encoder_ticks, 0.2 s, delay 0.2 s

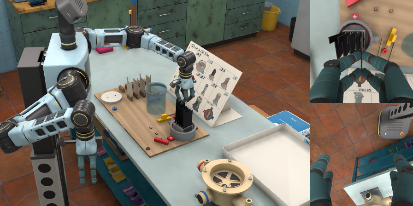R joints 109 147 -80 136 -87 115 79, 132 -491 318, 0 0 -100, 0 100 0, 112, tips 19 -66 131, 19 66 131, -19 66 131, -19 -66 131. L joints 85 21 -93 68 -93 84 168, 561 104 193, 0 0 -100, -52 86 0, 0, tips 19 6 130, 19 -5 131, -19 -5 130, -19 5 130. Torso joints 825. Base. Camera 248 -1570 1248, 8 84 -53, 100 -10 0
3286,3720,1133,3601,1064,3358,2947,112,19,-66,131,19,66,131,-19,66,131,-19,-66,131,3014,2287,990,2823,995,3001,3965,0,19,6,130,19,-5,131,-19,-5,130,-19,5,130,825,0,0,2048

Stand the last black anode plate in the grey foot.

3286,3720,1133,3601,1064,3358,2947,112,19,-66,131,19,66,131,-19,66,131,-19,-66,131,3010,2290,988,2827,993,2997,3966,0,19,-13,118,19,27,107,-19,25,108,-19,-25,108,825,0,0,2048
